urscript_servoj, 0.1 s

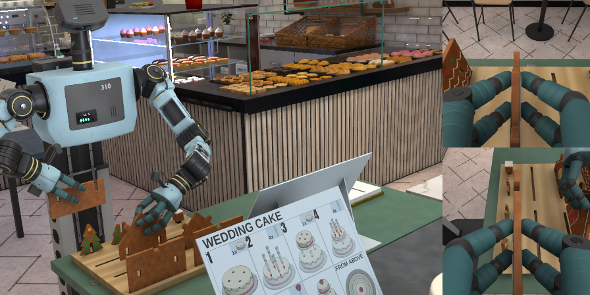R joints 4 59 2 115 110 -86 27, 392 -222 199, -1 77 -64, 100 1 0, 1, tips 19 -8 130, 19 10 130, -19 9 131, -19 -9 130. L joints 46 8 -47 66 85 -62 27, 533 -109 112, 0 -85 -53, -100 0 -1, 1, tips 19 9 130, 19 -9 131, -19 -9 131, -19 9 130. Torso joints 714. Base. Camera 1824 -824 736, -76 59 -28, 62 78 -5
servoj([0.0657, 1.0369, 0.0264, 2.0030, 1.9114, -1.4972, 0.4633]) # right
rq_move(252) # right
set_thumb([0.019, -0.008, 0.130]) # right
set_index([0.019, 0.010, 0.130]) # right
set_middle([-0.019, 0.009, 0.131]) # right
set_ring([-0.019, -0.009, 0.130]) # right
servoj([0.7964, 0.1403, -0.8281, 1.1586, 1.4885, -1.0823, 0.4754]) # left
rq_move(252) # left
set_thumb([0.019, 0.009, 0.130]) # left
set_index([0.019, -0.009, 0.131]) # left
set_middle([-0.019, -0.009, 0.131]) # left
set_ring([-0.019, 0.009, 0.130]) # left
set_torso([0.714])
set_base([0.000, 0.000, 0.0000])

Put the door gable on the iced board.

servoj([0.0300, 1.0366, 0.0542, 2.0376, 1.8820, -1.4362, 0.5320]) # right
rq_move(255) # right
set_thumb([0.019, 0.002, 0.125]) # right
set_index([0.019, -0.009, 0.121]) # right
set_middle([-0.019, -0.010, 0.120]) # right
set_ring([-0.019, 0.008, 0.122]) # right
servoj([0.7160, 0.3481, -0.7634, 1.4306, 1.5367, -1.1572, 0.5447]) # left
rq_move(255) # left
set_thumb([0.019, -0.003, 0.125]) # left
set_index([0.019, 0.009, 0.122]) # left
set_middle([-0.019, 0.009, 0.121]) # left
set_ring([-0.019, -0.009, 0.121]) # left
set_base([0.000, 0.000, -0.0001])
